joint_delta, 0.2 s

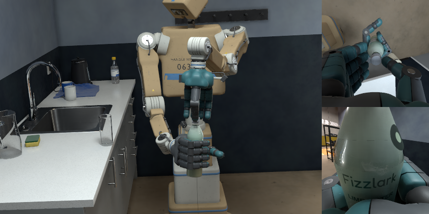R joints 34 -2 49 -62 28 144, 783 3 122, 81 58 9, 57 -81 14, 11, tips 0 -65 179, 43 -28 143, 14 -28 143, -14 -28 143, -43 -28 143. L joints 78 -4 48 13 -109 -163, 695 -23 266, 16 -7 -98, 97 -17 17, 35, tips 0 31 179, 43 -31 183, 14 -31 183, -14 -31 183, -43 -31 183. Torso joints 627. Camera 2326 -108 772, -96 -3 -28, -2 100 -5

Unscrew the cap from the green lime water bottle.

R500500504484496516489t500500501i500494490m500494490r500494490l500494490 L492497497495510497505t500505500i500499500m500499500r500499500l500499500
